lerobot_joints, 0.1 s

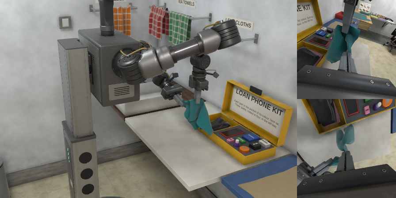R joints 114 24 -116 122 -65 10 10, 443 -169 1013, 0 1 -100, -7 -100 -1, 2. L joints 72 25 -107 121 -4 -24 -110, 409 -90 971, 17 -90 -41, -98 -18 0, 2. Torso joints 770. Base. Camera -403 -1389 1648, 39 83 -39, 90 -43 1
{"right_j1.pos": 113.9, "right_j2.pos": 23.8, "right_j3.pos": -115.8, "right_j4.pos": 122.3, "right_j5.pos": -64.9, "right_j6.pos": 10.2, "right_j7.pos": 9.7, "right_grip.pos": 2, "left_j1.pos": 72.0, "left_j2.pos": 25.3, "left_j3.pos": -106.6, "left_j4.pos": 120.8, "left_j5.pos": -3.7, "left_j6.pos": -23.8, "left_j7.pos": -109.8, "left_grip.pos": 2, "t1.pos": 769.7, "forward.pos": 0.0, "left.pos": 0.0, "turn_left.pos": 0.0}

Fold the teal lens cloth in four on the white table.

{"right_j1.pos": 113.5, "right_j2.pos": 24.7, "right_j3.pos": -116.4, "right_j4.pos": 122.5, "right_j5.pos": -64.7, "right_j6.pos": 9.4, "right_j7.pos": 4.3, "right_grip.pos": 5, "left_j1.pos": 73.4, "left_j2.pos": 24.0, "left_j3.pos": -106.8, "left_j4.pos": 119.9, "left_j5.pos": -6.0, "left_j6.pos": -22.7, "left_j7.pos": -107.6, "left_grip.pos": 5, "t1.pos": 769.7, "forward.pos": 0.0, "left.pos": 0.0, "turn_left.pos": 0.0}
